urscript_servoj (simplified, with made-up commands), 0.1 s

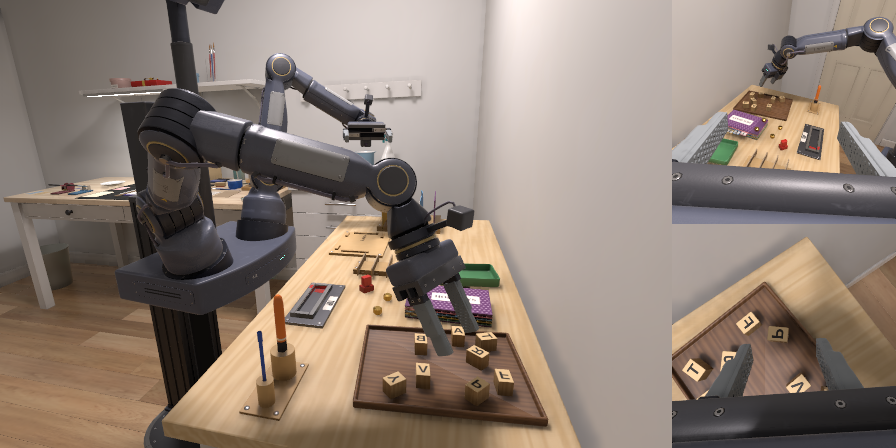R joints 25 49 34 69 109 -51 49, 688 -341 877, 47 -19 -86, -38 -92 0, 63. L joints 37 1 3 111 61 88 60, 387 227 1102, 37 -92 -16, -93 -38 4, 110. Torso joints 437. Base. Camera 719 -820 1172, -37 88 -28, 93 38 -4
right: servoj([0.4363, 0.8637, 0.5980, 1.1981, 1.8997, -0.8959, 0.8590])
right: rq_move(109)
left: servoj([0.6391, 0.0150, 0.0455, 1.9439, 1.0625, 1.5309, 1.0466])
left: rq_move(0)
set_torso([0.437])
set_base([0.000, 0.000, 0.0000])

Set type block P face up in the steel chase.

right: servoj([0.3661, 0.9446, 0.5416, 1.0877, 1.8616, -0.9318, 0.9748])
right: rq_move(181)
left: servoj([0.6393, 0.0145, 0.0453, 1.9443, 1.0623, 1.5321, 1.0462])
set_base([0.000, 0.000, -0.0001])
